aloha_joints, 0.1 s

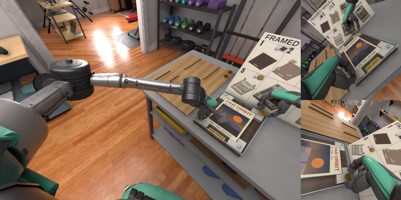R joints 40 53 -29 88 66 -61 -11, 578 -317 855, 0 2 -100, 90 43 1, 29, tips 15 25 125, 24 68 126, 6 69 125, -10 40 66, -21 39 60. L joints 81 26 -92 104 47 -57 49, 470 -68 852, -1 0 -100, -78 63 0, 5, tips 15 -38 123, 23 -56 125, 7 -60 126, -10 -40 63, -21 -40 57. Torso joints 247. Base. Head 19 42. Camera 130 28 1296, 61 25 -75, 33 -94 -4
[1.409, 0.459, -1.612, 1.815, 0.815, -1.000, 0.857, 0.06, 0.015, -0.038, 0.123, 0.023, -0.056, 0.125, 0.007, -0.060, 0.126, -0.010, -0.040, 0.063, -0.021, -0.040, 0.057, 0.694, 0.918, -0.507, 1.540, 1.161, -1.064, -0.193, 0.30, 0.015, 0.025, 0.125, 0.024, 0.068, 0.126, 0.006, 0.069, 0.125, -0.010, 0.040, 0.066, -0.021, 0.039, 0.060, 0.247, 0.000, 0.000, 0.000, 0.340, 0.739]

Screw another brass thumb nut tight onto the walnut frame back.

[1.388, 0.451, -1.625, 1.792, 0.796, -0.983, 0.856, 0.00, 0.016, -0.044, 0.121, 0.023, -0.053, 0.124, 0.006, -0.053, 0.123, -0.010, -0.041, 0.061, -0.021, -0.040, 0.056, 0.699, 0.913, -0.509, 1.530, 1.161, -1.065, -0.199, 0.30, 0.016, 0.024, 0.124, 0.024, 0.068, 0.126, 0.006, 0.068, 0.125, -0.010, 0.040, 0.066, -0.021, 0.039, 0.060, 0.246, 0.000, 0.000, 0.000, 0.340, 0.737]
